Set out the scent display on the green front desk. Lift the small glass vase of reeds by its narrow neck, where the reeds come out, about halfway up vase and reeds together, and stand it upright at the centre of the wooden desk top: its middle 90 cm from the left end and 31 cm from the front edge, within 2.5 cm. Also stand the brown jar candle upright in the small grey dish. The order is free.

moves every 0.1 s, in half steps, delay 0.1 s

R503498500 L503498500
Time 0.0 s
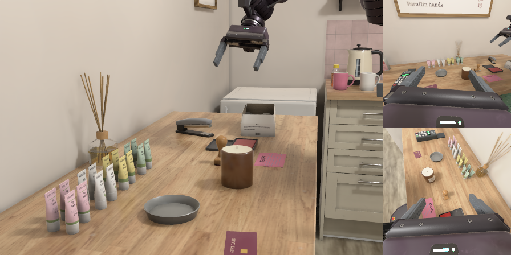C513 R530527558462573443413492548110e633464609 L577526429410508543544512589110e692559432

R504502493500502500500
R504508482501504499500
R503520465503508497500 L504500498
R503534445503512494500
R504544426504514493500
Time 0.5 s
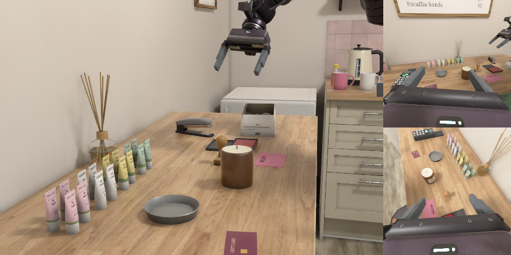C513 R530532550461575447416494553110e630466609 L577526429410508543544512589110e692559432

R505550419505518491500
R505552416505520491500
R504552415505518491500
R507552415505518491500
R507552415505520491500
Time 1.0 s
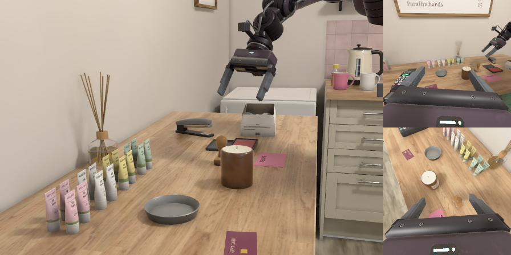C513 R531547527460581458426498567110e608471610 L577526429410509543544512589110e692559432

R504552415505520491500
R505552414505518491500
R505550419507518493500
R507544426507516493500
R506534442504512493500
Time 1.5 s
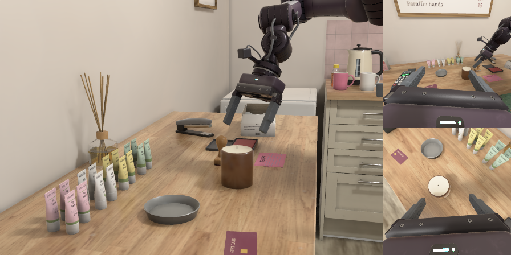C513 R531561504460586469439500579110e577489597 L577526429410509543544512589110e693559432

R505522463501508496500
R505510483501504499500
hold
R503498500
hold
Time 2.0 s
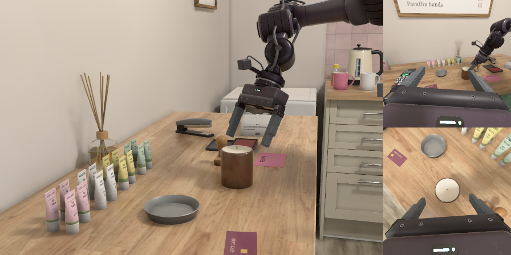C513 R531565499461588472442500581110e572494591 L577526429410508543544512589110e693559432

hold
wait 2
R506496500
hold
hold
R501500499
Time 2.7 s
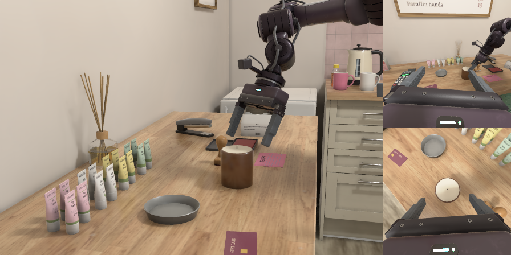C513 R531564499461588472442500581110e572494591 L577526429410508543544512589110e693559432

R498508496
R493520493500500500494
R484540488e487512485
R478554482
R476554482500500503500
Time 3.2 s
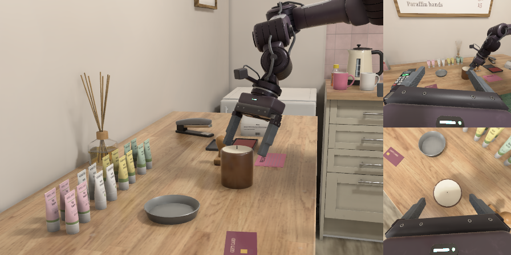C513 R527575496461588472442500581104e569497588 L577526429410509543544512589110e693558432

R481550485
R487536488
R494522492
R497510497
hold
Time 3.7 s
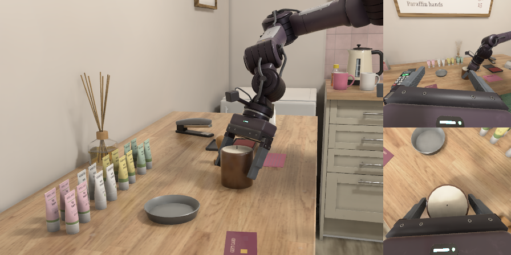C513 R524582494460587472442500581104e567502585 L577526429410508543544512589110e693558432

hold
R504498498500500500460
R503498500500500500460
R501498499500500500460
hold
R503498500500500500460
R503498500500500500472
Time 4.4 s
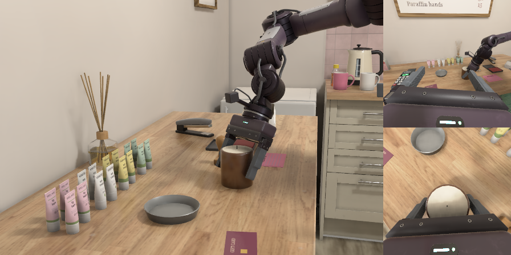C513 R523582494461588472442500581075e567502585 L577526429410508543544512589110e693558432

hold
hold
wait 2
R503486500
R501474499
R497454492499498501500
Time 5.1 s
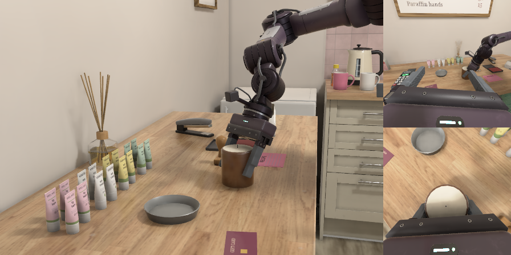C513 R523580494461588472442500581075e567501585 L577526429410509543544512589110e693558432

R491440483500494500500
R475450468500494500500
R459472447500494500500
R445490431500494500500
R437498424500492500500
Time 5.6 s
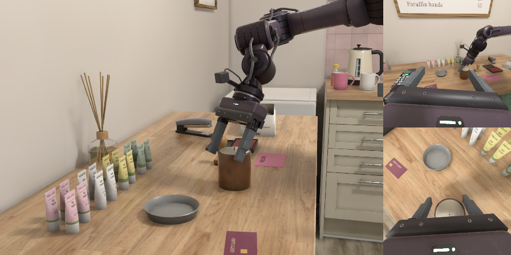C513 R514570482462587469437500578077e560503575 L577526429410508543544512589110e693558432

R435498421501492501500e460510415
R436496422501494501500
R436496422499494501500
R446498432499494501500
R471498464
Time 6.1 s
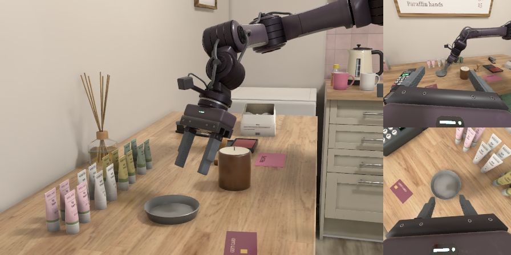C513 R496570461465588467432500573060e552505552 L577526429410508543544512589110e693559432

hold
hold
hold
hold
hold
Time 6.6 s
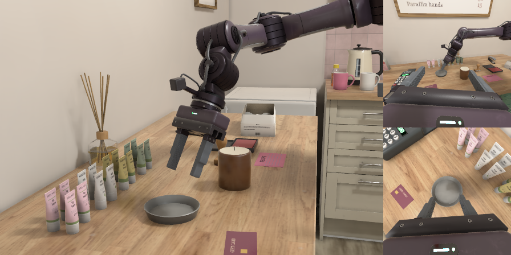C513 R495570460464587467432500573060e551505551 L577526429410508543544512589110e693559432

R509490505500500500540
R517480514500502500540
R528466529500502500540
R541454542500504500540
R552450553500506500530
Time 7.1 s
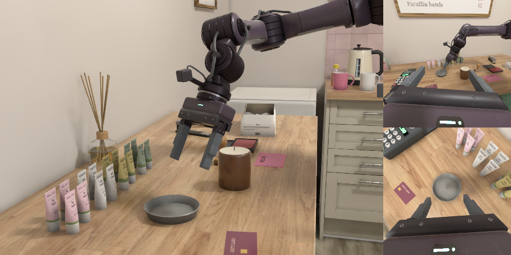C513 R500564466464587468433500575095e553502558 L577526429410508543544512589110e693559432

R561454561500506500500
R567466566500506500500
R569482569501508499500
R569500569501508499500
R568516568501506499500
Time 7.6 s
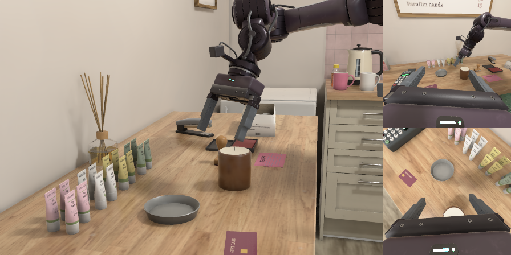C513 R520557486461587470439500579110e560498577 L577526429410508543544512589110e693559432

R562528562501506499500
R551532551500506500500
R536526535
R523516519
R511508508501500499500
